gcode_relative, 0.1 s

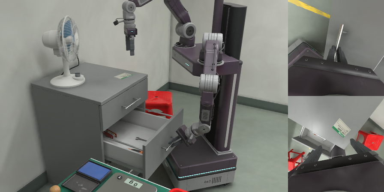R 456 -108 565, 0 0 -100, 0 -100 0, 110. L 291 244 84, 49 -51 -70, 50 -50 71, 12. Camera 802 1556 1024, -23 -88 -41, -97 25 0

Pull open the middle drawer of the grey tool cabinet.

T2 G91 G1 X-15.3 Y15.4 Z0.0 A0.0 B0.0 C0.0 S0.0
